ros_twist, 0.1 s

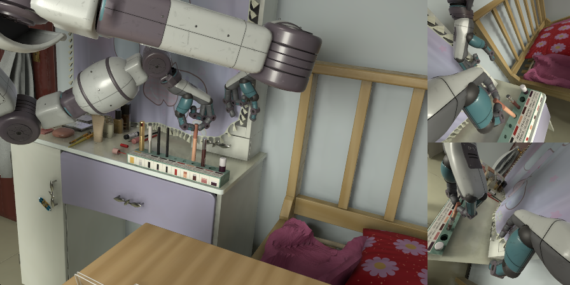R 784 -288 184, 12 -15 -98, 26 96 -12, 44, tips 21 14 150, 21 102 151, 9 55 93. L 644 -203 143, 5 -3 -100, -86 51 -6, 0, tips 24 -43 133, 28 -70 135, 9 -56 79. Base. Camera -440 -879 551, 82 46 -33, 51 -86 8

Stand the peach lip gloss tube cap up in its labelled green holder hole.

right_twist: {linear: {x: 0.000, y: 0.000, z: 0.000}, angular: {x: 0.00, y: 0.00, z: 0.00}}
right_gripper: {position: 0.044}
right_thumb: {thumb_x: 0.000, thumb_y: 0.000, thumb_z: 0.000}
right_index: {index_x: 0.000, index_y: 0.000, index_z: 0.000}
right_middle: {middle_x: 0.000, middle_y: 0.000, middle_z: 0.000}
left_twist: {linear: {x: 0.003, y: 0.000, z: -0.009}, angular: {x: 0.02, y: -0.17, z: 0.00}}
left_gripper: {position: 0.000}
left_thumb: {thumb_x: 0.000, thumb_y: 0.000, thumb_z: 0.000}
left_index: {index_x: 0.000, index_y: 0.000, index_z: 0.000}
left_middle: {middle_x: 0.000, middle_y: 0.000, middle_z: 0.000}
cmd_vel: {linear: {x: 0.000, y: 0.000}, angular: {z: 0.00}}
